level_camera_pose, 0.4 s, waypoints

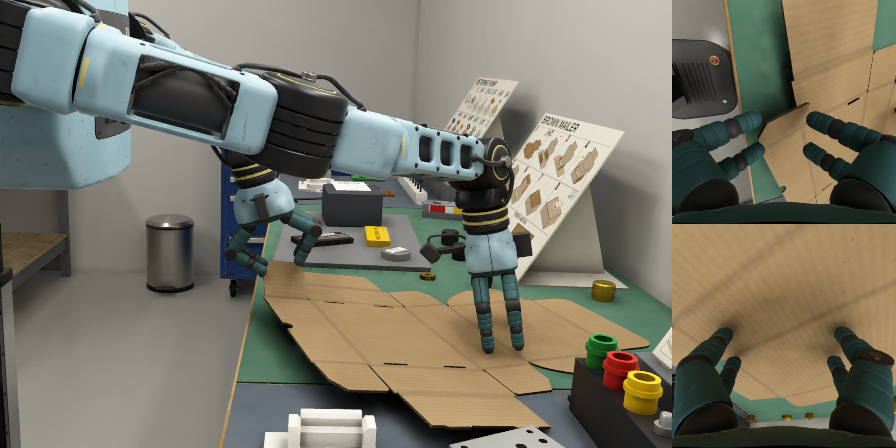R 237 338 915, 22 98 -4, 18 0 98, 105, tips 19 -61 131, 19 60 131, -19 59 131, -19 -59 131. L -63 299 996, 30 96 2, 95 -30 7, 39, tips 19 28 112, 19 -28 112, -19 -27 112, -19 28 112. Base. Camera 357, 1 22 98, 100 -4 0
R559584479522598496518500598105t500500500i500500500m500500500r500500500 L484575499530596502595470507039t500500500i500500500m500500500r500500500 B500500500

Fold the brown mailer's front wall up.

R559586478522598498510500599089t501508502i500495501 L482573497529596501595471507043t500502502i500498502m500498502r500502502 B500499500
